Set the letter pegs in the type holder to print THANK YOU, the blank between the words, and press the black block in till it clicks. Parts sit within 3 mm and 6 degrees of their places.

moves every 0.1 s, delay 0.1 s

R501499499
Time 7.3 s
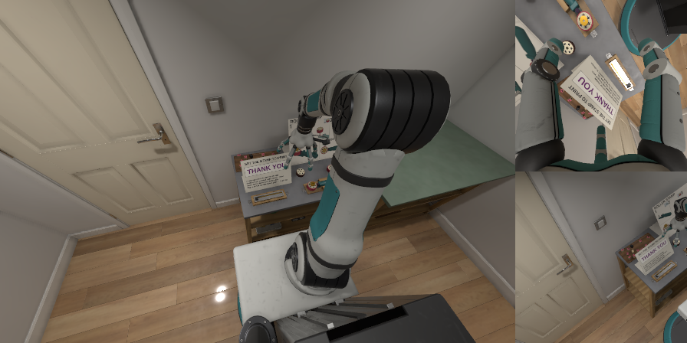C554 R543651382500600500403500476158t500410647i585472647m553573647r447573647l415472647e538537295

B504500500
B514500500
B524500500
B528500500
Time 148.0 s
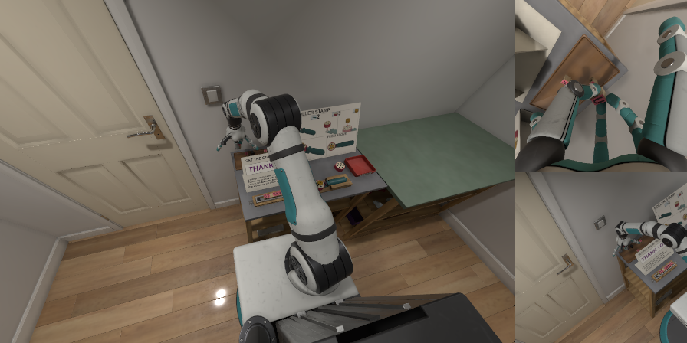C554 R469670419500599514497486599016t500485647i606466635m510514646r491513647l393465634e508564329

R508457463499512500500
R510464457499515501500
R512474450498519501500
R513485446498522501500
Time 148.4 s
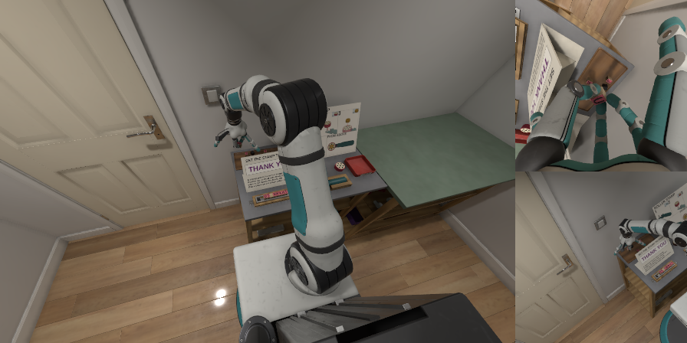C554 R472655405501599513513487598016t500485647i606466635m510514646r490513647l393465634e513549314

R512498446498523501500
R511510448498523501500
R511523452498523501500
R511533456499523501500
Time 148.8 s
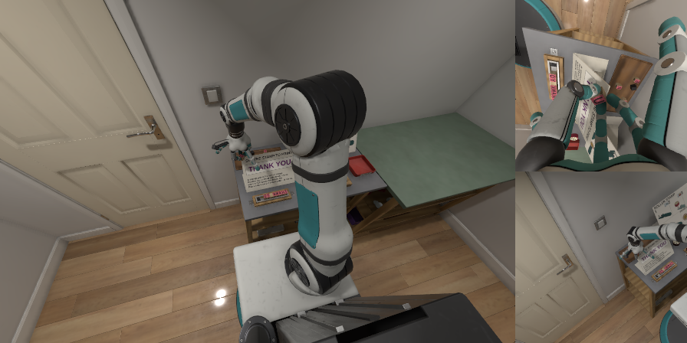C553 R477654380503599510548489587016t500485647i606466635m510514646r490513647l393465634e518540299

R510538459499523501500
R509540461499522501500
R508542462499522500500
R509542462500522500500
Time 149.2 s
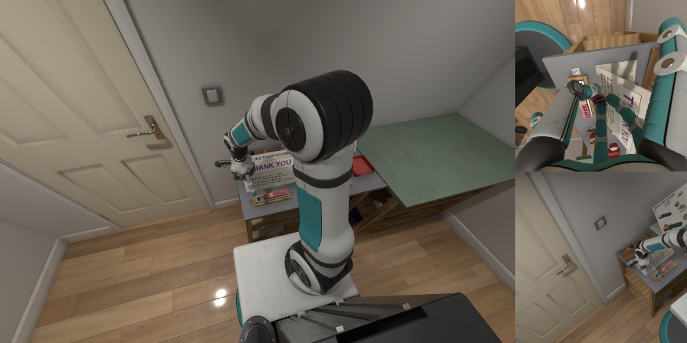C553 R481672363505600508575491566016t500485647i606466635m510514646r490513647l393465634e518539296

R509541463500521501500
R508540464500520501500
R507536469500518500500
R506531473500516500500
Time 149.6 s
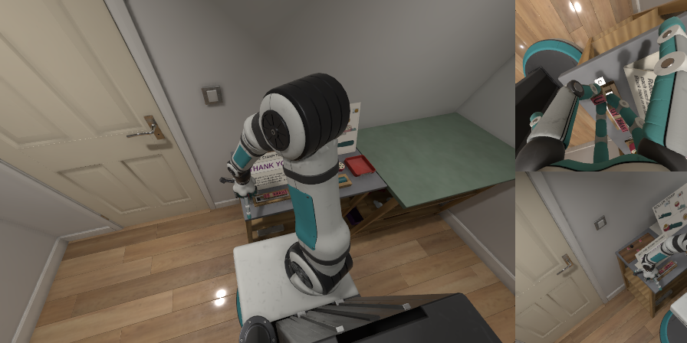C553 R484688349507600506590491543016t500485647i606466635m510514646r490513647l393465634e514541299

R506525478500513500500
R505519482500509501500
R504513488500506501500
R502507493500504500500
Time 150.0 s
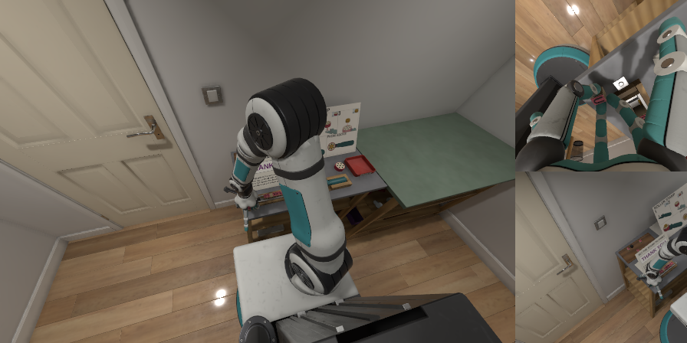C553 R487700339508600505597491523016t500485647i606466635m510514646r490513647l393465634e508544303

R501503496
R501500498t500502499m500499500r500498499l499500499
Rt500501500m500499500r500499500
Rt500499500m500501500r500501500l499500500
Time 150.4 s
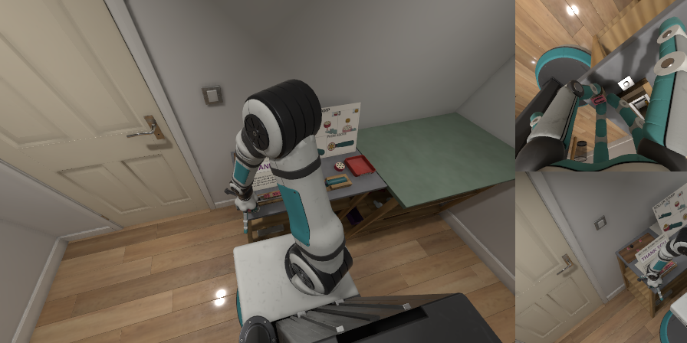C553 R487702338508600504597491521016t500485647i606466635m510514646r490513647l393465634e507545304

Rm500501500r500501500
Rt500499500m501501500l499499499
Rt500498500m501502500r499501500
Rt500497500m502503500r498503500l501500501
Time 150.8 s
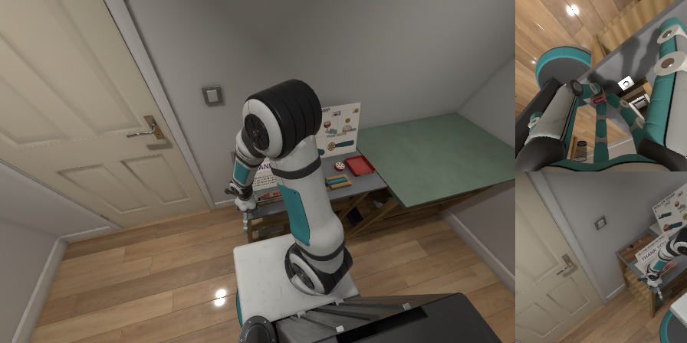C553 R487702338508600504597491521018t500484647i606466635m510514647r490514647l393465634e507545304

Rt500492500i502499498m504506500r496505500l499500499
Rt500492500i505499497m505506500r496506500l497499497
Ri505498496m503504500l495499496
Ri504499496l496499497
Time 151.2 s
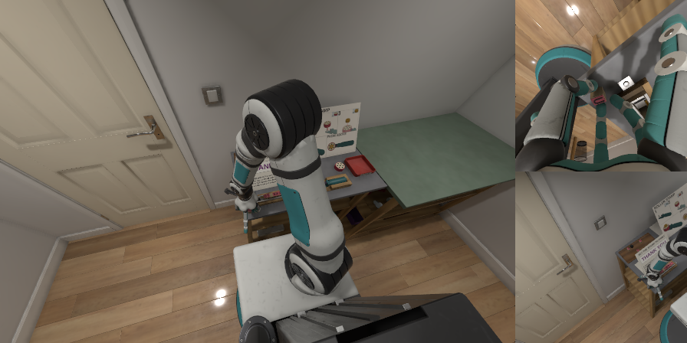C553 R487702338508600504597491521029t500478647i608465633m514519646r487518647l393465634e507545304

Rl496499497
Ri504499496l496499496
Ri504499496
Ri506498494
Ri504499496l496499496
Rl496499496
Ri504499496
R501499498500496500500
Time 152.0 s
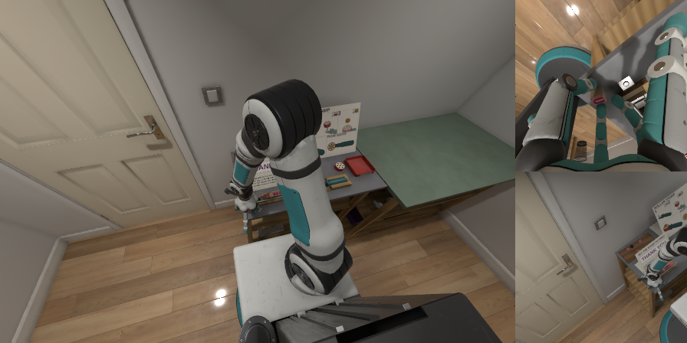C553 R487702338508600504597491521035t500475647i609465633m515521646r485521647l390464631e507545304

R502499497499491501500i504498496
R502499496498483501500
R502499496498475500500
R501499498498465500500
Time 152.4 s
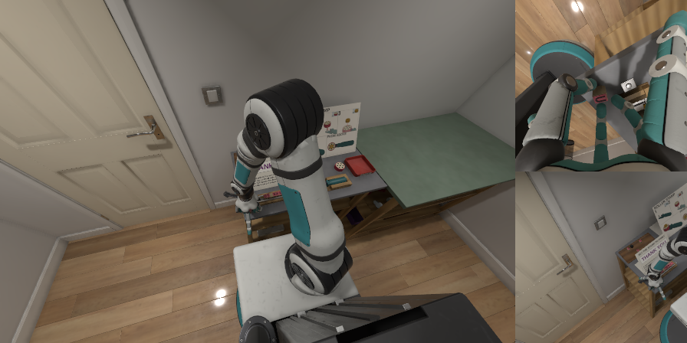C553 R487701337507600504594492534035t500475647i610464632m515521646r485521647l390464631e507545303

R501499499497458500500
R501499500496453499500
R501499500496450498500
R501499500497450498500
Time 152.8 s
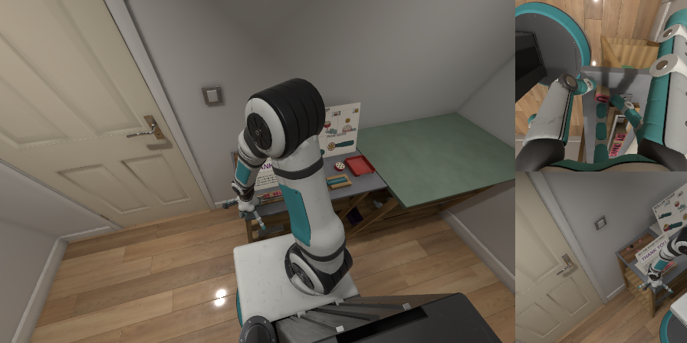C553 R487701336506600503550494587035t500475647i611464631m515521646r485521647l390464631e508545303

R501499499497452498500
R501499499498458498500
R500500500499466498500t500502499i502500498r501499499l498499498
R500499500499476498500t500505499m498497500r503496499
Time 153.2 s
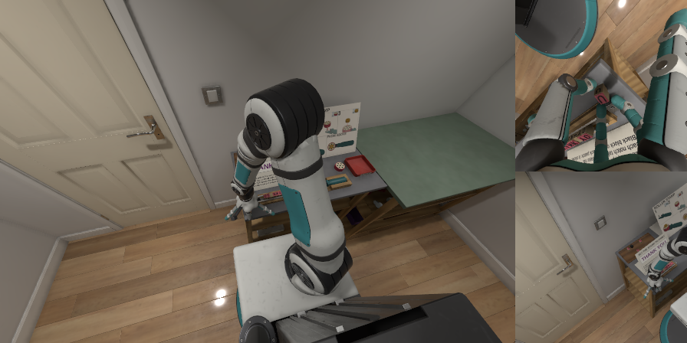C553 R487701336507600504485497599035t500475647i611464631m515521646r485521647l390464631e508545303

R501499499500485498500t500506500m497496500r503495500
R501499499500493499500
R501499499500498500500t500504500m497496500r502496500
Rt500503500m497496500r502497500
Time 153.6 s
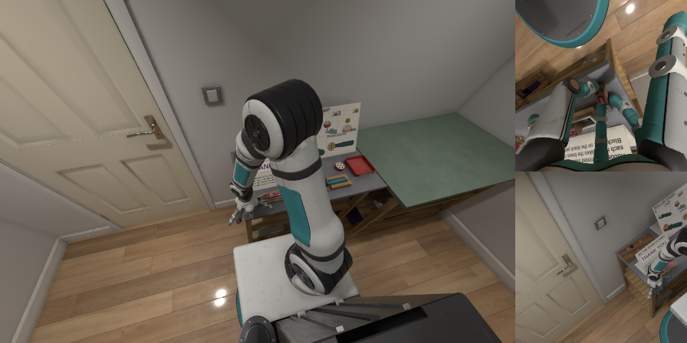C553 R487701336508600505466498594026t500480647i610464632m513518647r488517647l389464631e507545303

Rt500503499i502499498m499499499r502498499l499500499
Ri500500499l501500500
R502498502500499500500t500503498m499499499r502497498l501500501
R505495506500498500500t500503499i499500500
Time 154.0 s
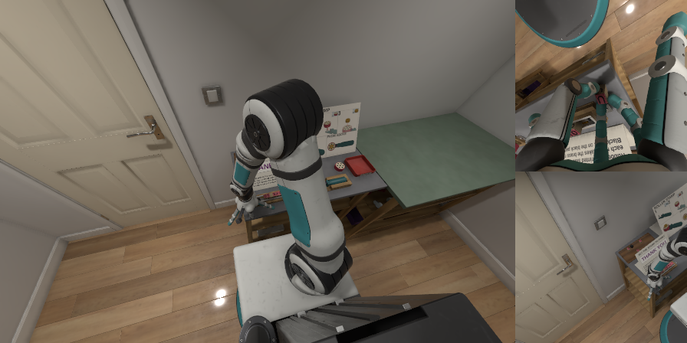C553 R487701336508600505466498594022t500482647i610465632m511516646r489516647l390464632e507545303

R509489513500496500500l499500499
R513484520500493500500
R518482527500491500500
R521482533500489500500l502501501
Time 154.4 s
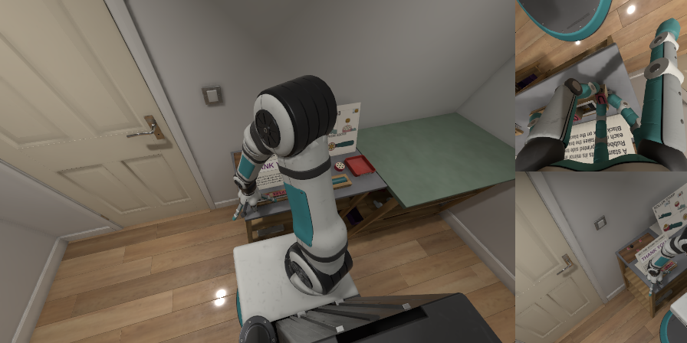C553 R491696343508600505458498591021t500482647i605466636m511515646r489516647l392465633e511543302

R520486533500489500500
R518491528500490500500l503501502
R513496520501493500500
R509498512501495500500
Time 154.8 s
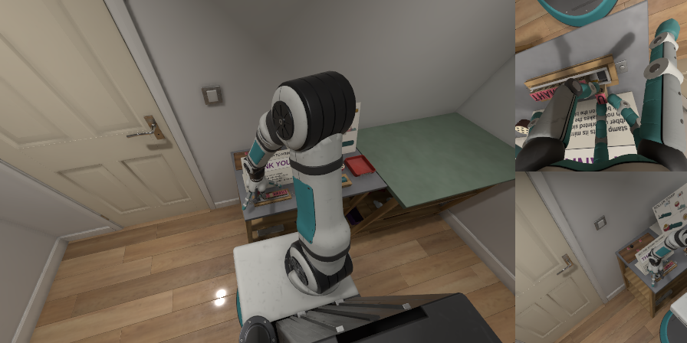C554 R499692356506600506445499583021t500482647i604466636m511515646r489516647l394466635e518542304

R505499506
hold
hold
hold
hold
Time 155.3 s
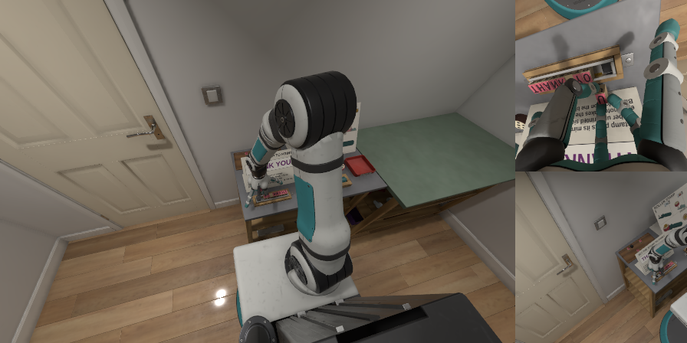C553 R500691359506600507442498582021t500482647i604466636m511515646r489516647l394466635e519543306

R502500497
R502500495500500499500
R503502491499500499500
R504504488
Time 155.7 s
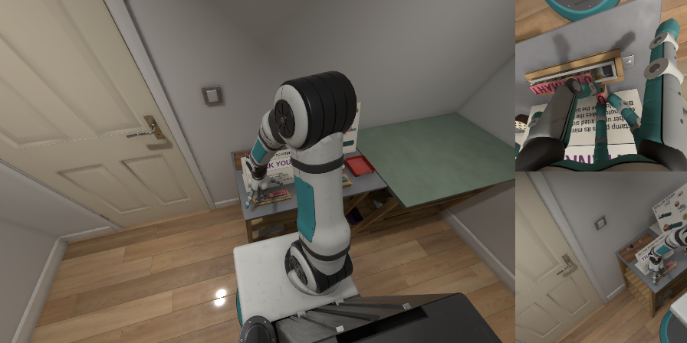C553 R500692358507600507442499582021t500482647i604466636m511515646r489516647l394466635e519543305

R504507488499500500500
R503507490499500500500
R503506493
R502504497
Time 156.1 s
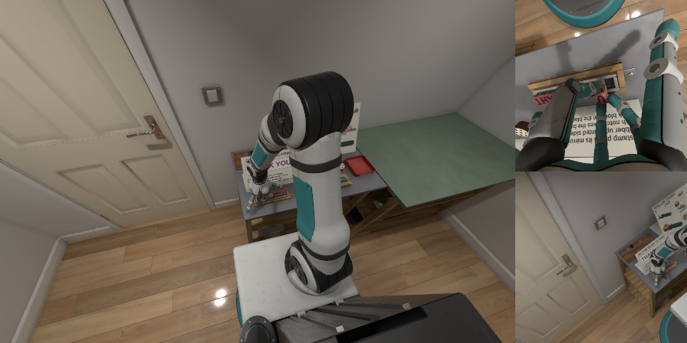C553 R502695353508600505442500582021t500482647i604466636m511515646r489516647l394466635e518543306

R501503499
R501503500
R501502499500500500500
R502501498
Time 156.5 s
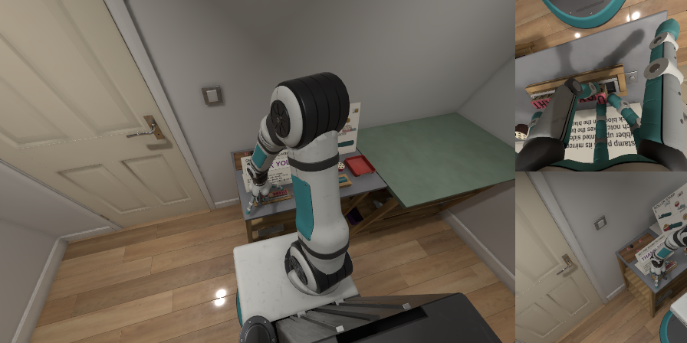C553 R502697353508600505442500582021t500482647i604466636m511515646r489516647l394466635e517544307

R502500497
R501500498
R501502499
R501504499
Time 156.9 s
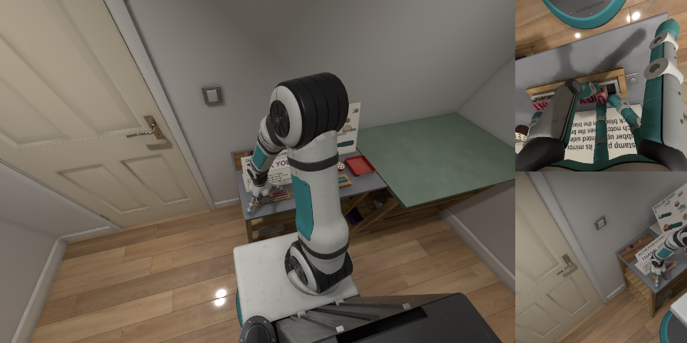C553 R502697352508600505442501582021t500482647i604466636m511515646r489516647l394466635e517544307

R502503499
R502502500
R503501500
R504500500i503499497m499500500r501498499
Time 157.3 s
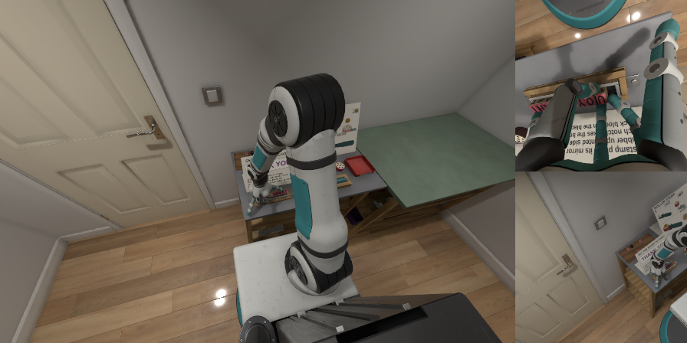C553 R502699352508600505442501582021t500483647i604466636m511515646r489516647l394466635e517545309

Rt500501500i501500499m499500500r500499500
Rt500499500i501500500m500501500r499500500
R502501500r499501500
Rt500498500m501501500
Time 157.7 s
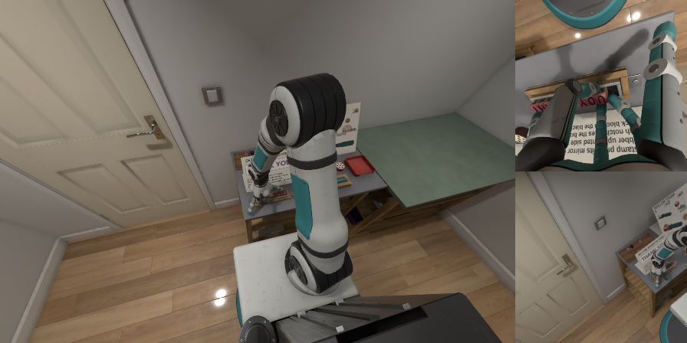C553 R503699353508600505442501582021t500483647i603467638m511515646r489516647l394466635e517545309

Rm501502500r498502500
Rt500497500i499500501m502504501r497503501
Rt500496500m504506501r495505501
Rm504507501r495505501
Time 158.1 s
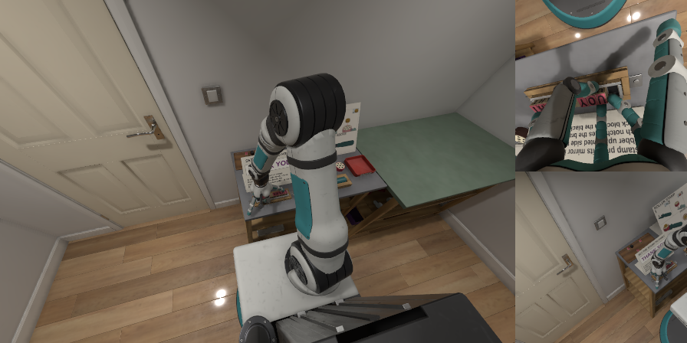C553 R503699353508600505442501582024t500480647i605466636m512515645r488517646l394466635e517545309

Ri501500500m504507501r495505501
Rm503507502r499502501
R500499500m503507502r501499500
Rm503507503r502498500
Rm503508503
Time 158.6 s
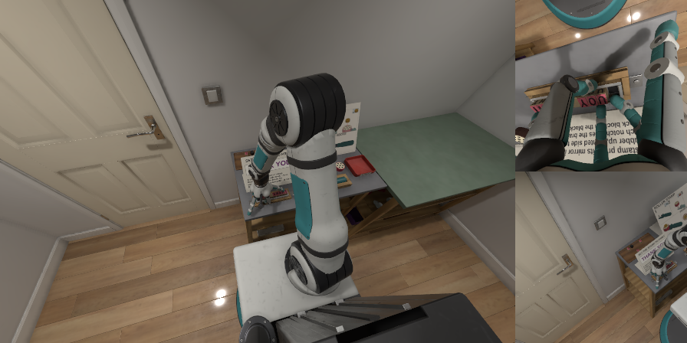C553 R503699353508600505442501582032t500477647i604466637m514518645r484522647l394466635e517545309

hold
R501499500
R501496500500501500500m503507503
R501491500m503505503
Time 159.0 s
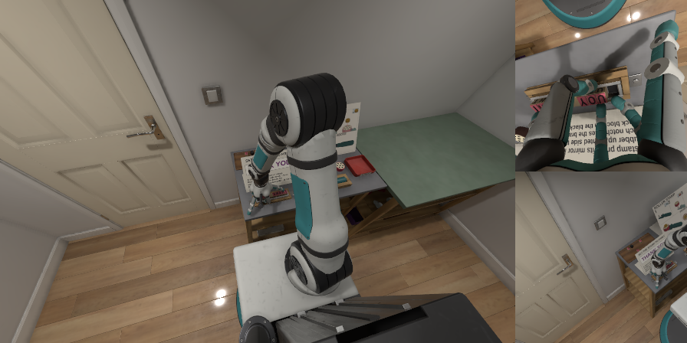C553 R503698353508600505442500582033t500477647i604466637m515522646r486520647l394466635e517545309

R500481503500502500500t500499500i502499498m500500501l499500499
R500471507500503500500i505498496m498495499l496499497
R499462515500504500500m497494499l494498496
R498457524499504500500i504499497
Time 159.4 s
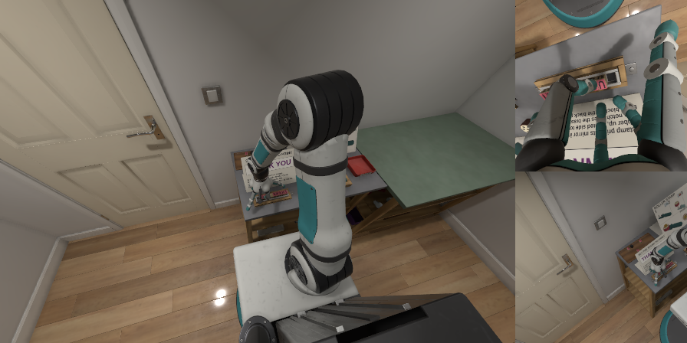C553 R503691354508600505445500583036t500476647i604466637m516524648r486520647l394466634e520541303

R497455531499505500500i504499496l497499497
R497455535500505500500i504499496l498499498
R496456537499505501500
R496458539498505503500i503499498
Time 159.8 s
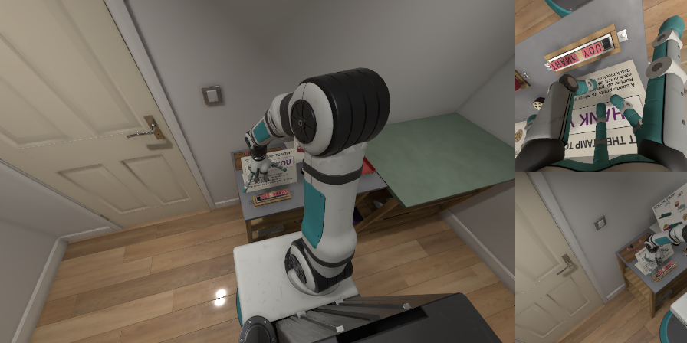C553 R501670369508600504452501587033t500476647i607465635m514520647r486520647l388464630e524538297

R496462542498505504500
R495467545498505504500i504499497
R494479550498505504500i504498496
R493492554498505505500
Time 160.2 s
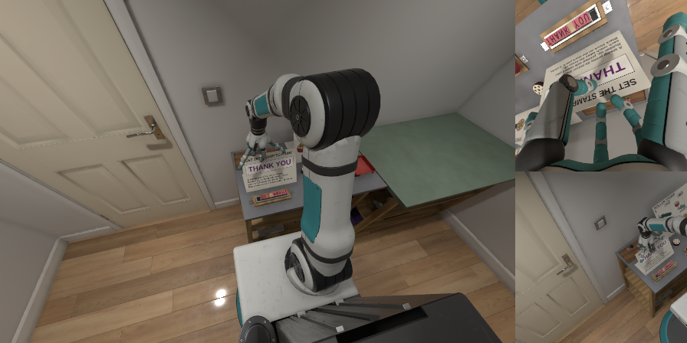C553 R498654388502600499458501591033t500476647i610464632m514520647r486520647l387463629e524540303

R493508553499505505500
R494520548499504505500i503499497
R496532541500504504500
R497541537500505503500
